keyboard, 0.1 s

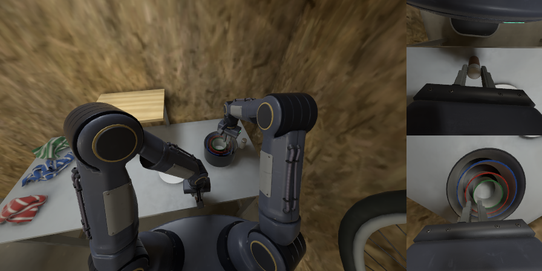R 132 590 488, 0 100 0, -82 0 57, 13. L -28 662 224, -1 100 0, -100 -1 -9, 31. Base. Head -5 48. Camera 733, 0 74 67, 100 0 0

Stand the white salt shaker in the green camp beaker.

R> d9 r3 w4 q2 z10 L> x31
